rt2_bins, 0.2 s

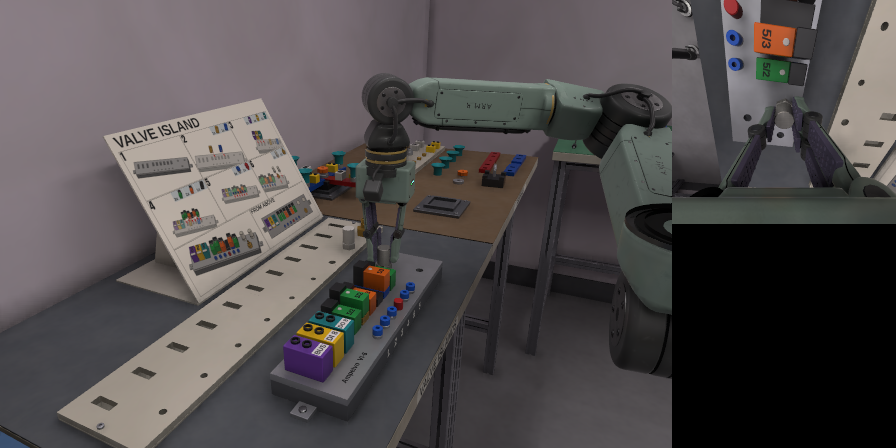R 610 -164 71, 0 0 -100, 99 12 0, 21. Base. Camera 333 535 425, 43 -82 -38, -89 -46 -2

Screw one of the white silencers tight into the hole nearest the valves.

0 128 128 128 128 128 44 230 128 128 128
